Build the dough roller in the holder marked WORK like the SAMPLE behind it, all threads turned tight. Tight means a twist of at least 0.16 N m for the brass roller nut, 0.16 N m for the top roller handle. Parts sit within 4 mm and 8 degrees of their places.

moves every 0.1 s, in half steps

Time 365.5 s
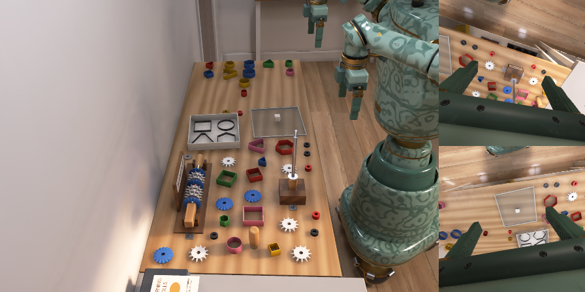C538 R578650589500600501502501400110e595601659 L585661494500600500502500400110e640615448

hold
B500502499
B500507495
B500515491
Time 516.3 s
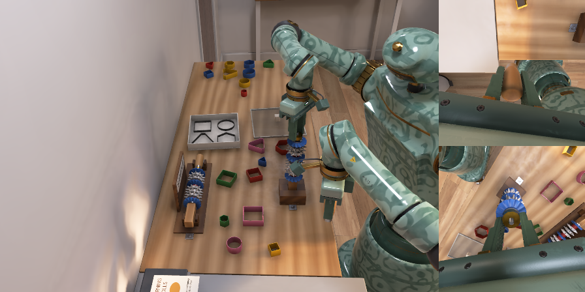C538 R548675482500600500425500433028e548629554 L558688419500600500529500596027e599654364

R502500500500612500500
R502500500500614498500
R502500498498614498500
R502500500498612498500
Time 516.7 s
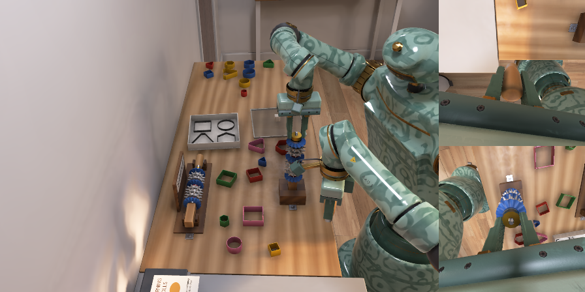C538 R548675482499600500400499510028e547631554 L558688419500600500529500596027e599654364

R502500500500612498500e491518496
R502500500500614498500
R502500500498614498500
R502500500498612498500
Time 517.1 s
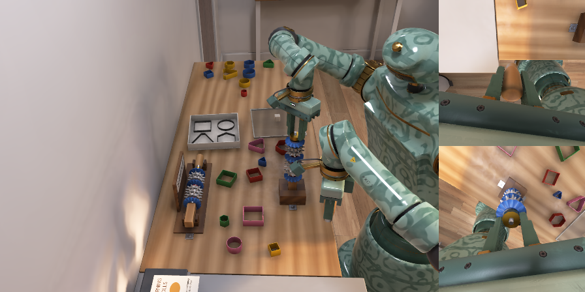C538 R548675482499600501440499580027e546634553 L558688419500600500529500596027e599654364

R502500498498612498500
R502500498498614498500
R502500498498614500500
R502500500496614499500
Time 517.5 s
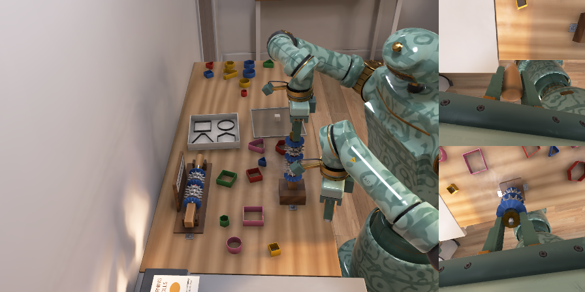C538 R548675482499600501519499598027e544637552 L558688419500600500529500596027e599654364

R502500500496612499500
R502500500498612498500e489528493
R500500498498612498500
R502500498498614498500
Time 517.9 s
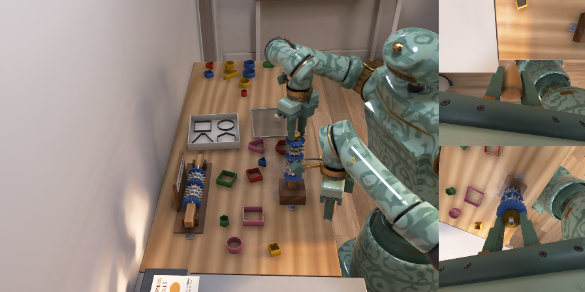C538 R548675482500600500585500552027e542642551 L558688419500600500529500596027e599654364

R502500500500612500500
R502500500500612500500
R502500500498606498500
R502500500498568498500
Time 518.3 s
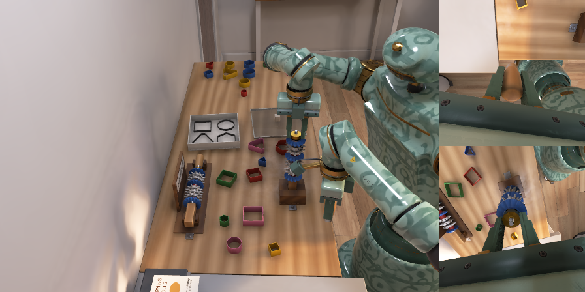C538 R548675482499600500597501474027e541645550 L558688419500600500529500596027e599654364

R502500500500518498511
R504500501500458498500
R502500500500412498500
R502498500500390500500
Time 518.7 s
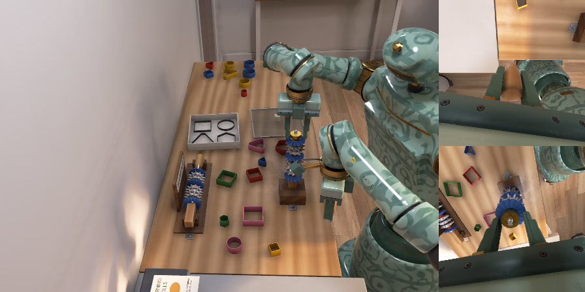C538 R548676482500600500600500495038e542644550 L558688419500600500529500596027e599654364

R502498500500386500500
R502498500500386500500
R500498500500388502500
R500498500500388502500e505486503
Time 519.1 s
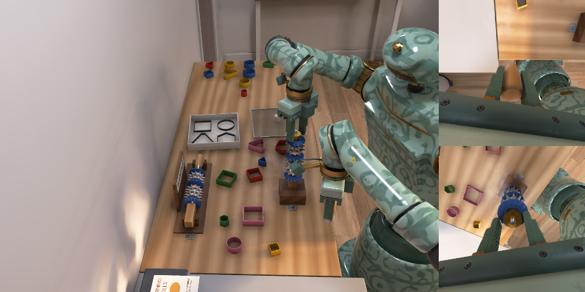C538 R548675482500600500570500571038e543639552 L558688419500600500529500596027e599654364

R502500500500388500500
R502498500500386500500
R500498500500388502500
R502498500500388502500
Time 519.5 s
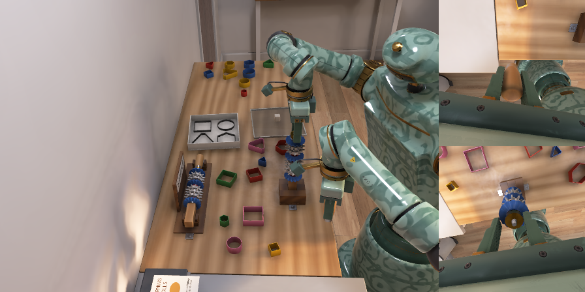C538 R548676482500600500495500600038e545636553 L558688419500600500529500596027e599654364

R502498500500388500500
R502498500500388500500
R500500500500388502500
R502500500500386502500
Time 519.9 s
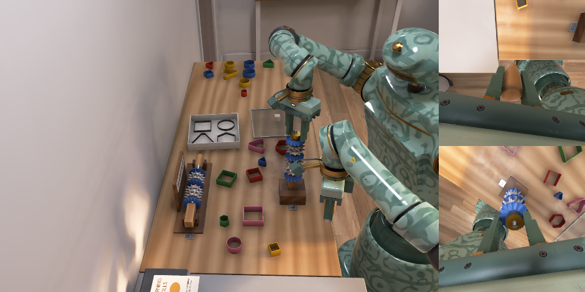C538 R548676482500600500423500564038e546633554 L558688419500600500529500596027e599654364

R502498500500386500500
R500498500500388500500
R500498500500388502500
R502498500500388502500
